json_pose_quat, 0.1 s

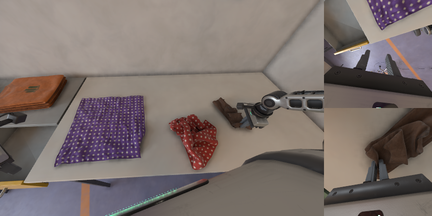R 272 -526 819, 6 -3 -100, 92 -39 7, 8. L 318 386 983, 0 30 -96, -77 -61 -18, 45. Base. Head -17 52. Camera 112 -22 1342, 59 -18 -78, -30 -96 0
{"right": {"position": [0.272, -0.526, 0.819], "rotation": [0.028, 0.835, 0.549, 0.020], "gripper": 0.008}, "left": {"position": [0.318, 0.386, 0.983], "rotation": [0.134, -0.894, 0.423, 0.066], "gripper": 0.045}, "base": [0.000, 0.000, 0.000], "head": [-0.301, 0.900]}

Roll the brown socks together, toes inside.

{"right": {"position": [0.273, -0.526, 0.817], "rotation": [0.021, 0.833, 0.553, 0.015], "gripper": 0.005}, "left": {"position": [0.318, 0.385, 0.983]}}
